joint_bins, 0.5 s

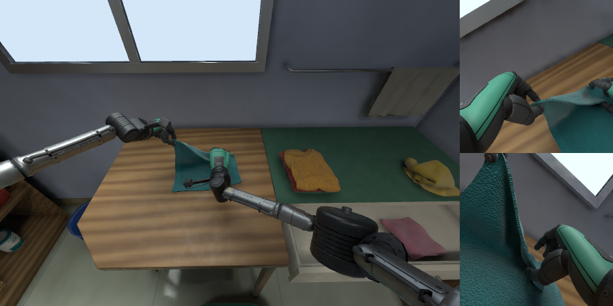R joints 48 2 -80 52 -42 -49 108, 635 59 820, 64 7 -77, 77 2 64, 25, tips 15 19 125, 15 75 125, 6 43 74, -10 40 66, -21 39 59. L joints 65 52 -74 87 50 -36 49, 625 208 927, 17 -25 -95, -98 3 -18, 0, tips 16 -39 123, 16 -53 125, 6 -45 63, -10 -43 56, -22 -42 51. Torso joints 316. Base. Head 0 41. Camera 109 0 1375, 71 0 -70, 0 -100 0

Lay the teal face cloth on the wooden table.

127 132 128 133 128 128 127 48 129 133 128 129 124 128 128 128 127 128 128 127 128 128 128 128 128 128 128 128 128 128 0 128 128 128 128 128 128 128 128 128 128 128 128 128 128 128 128 128 128 128 128 128
